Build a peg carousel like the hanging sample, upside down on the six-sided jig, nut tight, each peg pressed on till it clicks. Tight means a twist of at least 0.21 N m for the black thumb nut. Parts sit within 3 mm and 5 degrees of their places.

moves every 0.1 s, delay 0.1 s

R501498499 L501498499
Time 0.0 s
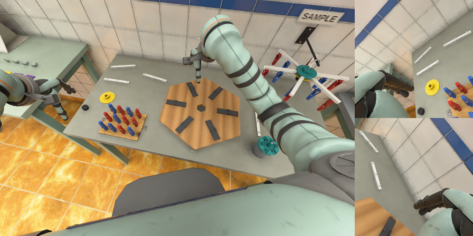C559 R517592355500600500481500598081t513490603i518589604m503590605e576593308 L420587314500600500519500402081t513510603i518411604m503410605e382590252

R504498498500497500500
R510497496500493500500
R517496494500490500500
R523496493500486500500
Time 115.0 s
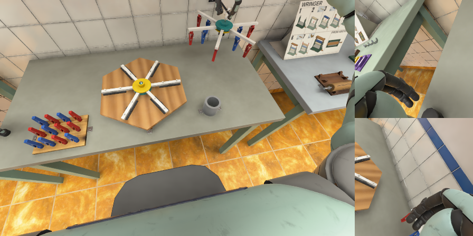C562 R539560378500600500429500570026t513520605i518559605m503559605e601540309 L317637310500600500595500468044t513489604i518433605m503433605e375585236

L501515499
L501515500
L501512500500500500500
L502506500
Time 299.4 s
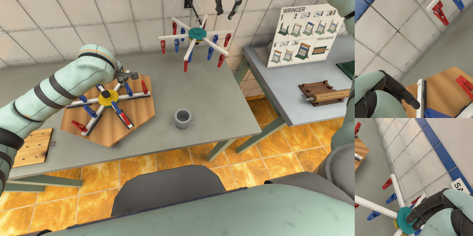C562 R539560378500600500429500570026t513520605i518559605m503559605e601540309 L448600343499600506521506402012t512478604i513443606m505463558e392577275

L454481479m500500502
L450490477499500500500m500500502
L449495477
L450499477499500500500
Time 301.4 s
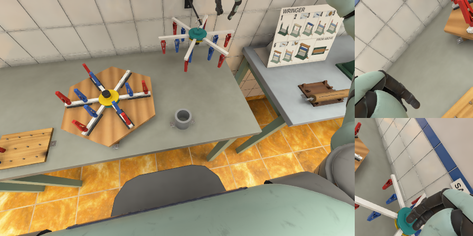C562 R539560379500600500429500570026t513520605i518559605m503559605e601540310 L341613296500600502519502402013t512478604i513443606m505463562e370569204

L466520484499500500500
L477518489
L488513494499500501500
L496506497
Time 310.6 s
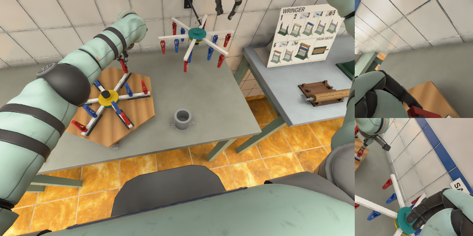C562 R539560378500600500429500570026t513520605i518559605m503559605e600540310 L441610380497600501595503470002t513471604i513452605m505462552e441561301

hold
hold
hold
L499500497t502490497i502510496
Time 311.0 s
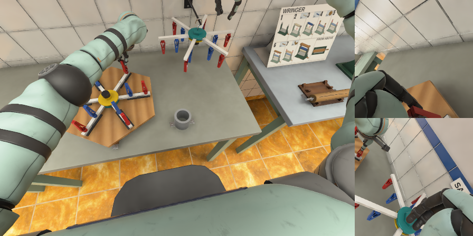C562 R539560378500600500429500570026t513520605i518559605m503559605e600540309 L441611380497600501595503470002t513471604i513452605m505462552e441561300

L499497497t501497499i501503499
Lt500501500i500499500
L499498497t500501500
Lt500502500i499499500
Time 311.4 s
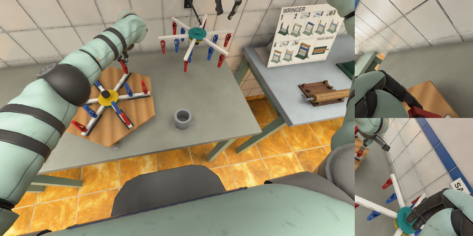C562 R539560378500600500429500570026t513520605i518559605m503559605e601540309 L441610379497600501595503470004t513473604i513451606m505462552e441561300

Lt500502500i499498500
Lt500503500i500497500
Lt500501500
Li500497500m500501504
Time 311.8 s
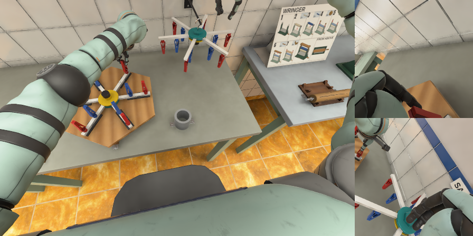C562 R539560378500600500429500570026t513520605i518559605m503559605e601540309 L441610379497600501595503470008t512476604i513448606m505462552e441561300

L499496497t500501500i499497500m500500504
L498487495t500503500i499496500m500501504
L495479491500500499500i500497500m500502504
L486478478500502499500m500501504
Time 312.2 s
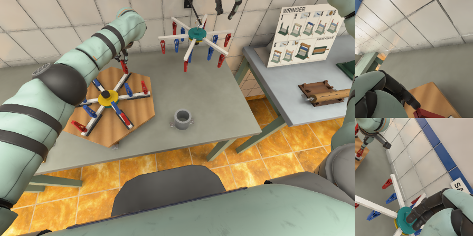C562 R539560378500600500429500570026t513520605i518559605m503559605e600540309 L440606378498600501595502470011t512478604i513444606m505463557e436561300

L477479465500503500500m500500502e441514487
L471484458499504500500m500500502
L468490455499505500500m500500502e444509476
L468493454499505500500e446502472
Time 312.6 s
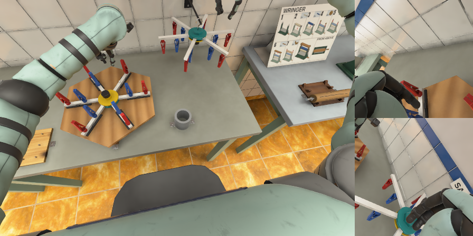C562 R539560378500600500429500570026t513520605i518559605m503559605e601540309 L429599362498600503593503464012t512478604i513443606m506464560e409567291

L468497454498505500500m500500502
L467499455498506500500
L466500455498507499500
L465501456498507499500e463506457
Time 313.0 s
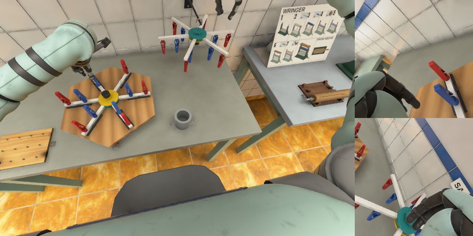C562 R539560378500600500429500570026t513520605i518559605m503559605e601540309 L417599345498600503590503456012t512478604i513443606m506464562e392567280

L464502457498508500500e467508453
L464504458498508500500e470506449
L463505459498509500500
L462505460499509500500
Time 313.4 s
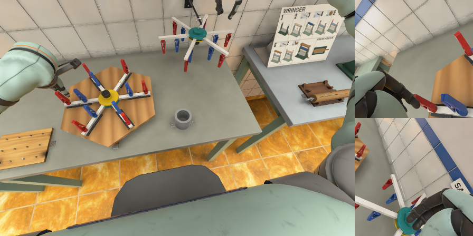C562 R539560378500600500429500570026t513520605i518559605m503559605e601540309 L399600324499600501582502443012t512478604i513443606m506464562e373569251

L461506461499510500500
L461506462499511500500
L460506463499511500500e491477438
L459507465500511500500
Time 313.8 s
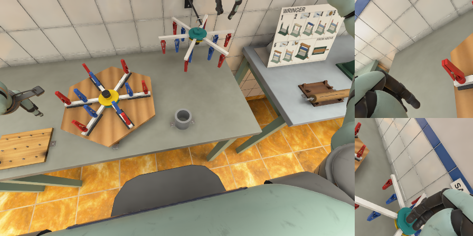C562 R539560378500600500429500570026t513520605i518559605m503559605e601540310 L381603308499600501572501431012t512478604i513443606m506464562e366561223

L459509467500512500500e502476446
L459510469499514500500e507492453
L458510469499514500500e510506457
L456511470500513500500
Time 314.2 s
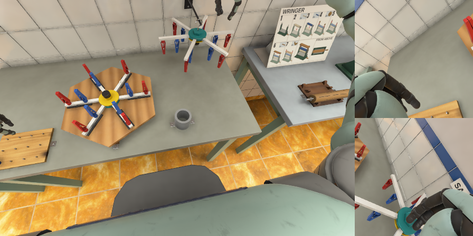C562 R539561379500600500429500570026t513520605i518559605m503559605e601540310 L363609294500600501556500417012t512478604i513443606m506464562e368556200

L454513472500514500500
L454513474499515501500
L455515476499515501500
L458517479500515501500e503518500
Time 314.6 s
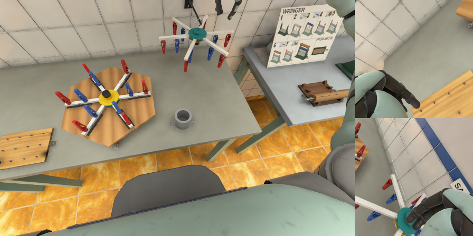C562 R539560379500600500429500570026t513520605i518559605m503559605e601540310 L342615283501600500537500407012t512478604i513443606m506464562e372560192

L463517482500515501500
L474516487499512501500
L486513492499508501500
L495506496500504501500
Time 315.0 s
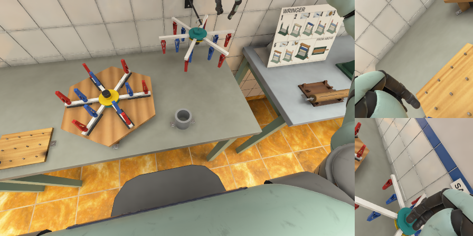C562 R539560379500600500429500570026t513520605i518559605m503559605e601540310 L330622277501600500519500402012t512478604i513443606m506464562e373568195

hold
hold
hold
hold
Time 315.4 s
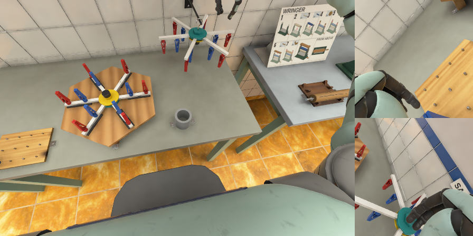C562 R539560379500600500429500570026t513520605i518559605m503559605e601540310 L329623277500600500518500402012t512478604i513443606m506464562e373569195

L501499500
L501503500
L501510499
L501514499
L501514499
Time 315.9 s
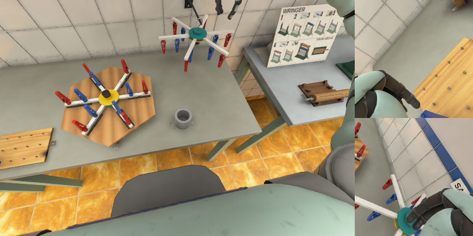C562 R539560379500600500429500570026t513520605i518559605m503559605e601540310 L329626277500600500518500402012t512478604i513443606m506464562e373572196

L501510500
hold
hold
L501498499t501498500i500503499
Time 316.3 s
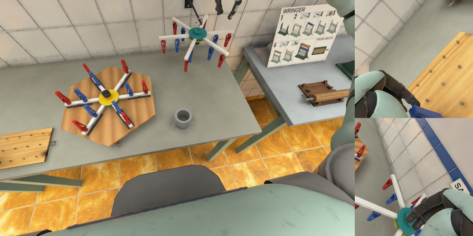C562 R539560378500600500429500570026t513520605i518559605m503559605e601540310 L329630277500600500518500402012t512478604i513443606m506464562e374574196

Lt500496501i500506500
Lt500496500
Lt500496500i500505500
Lt500495500i501506500
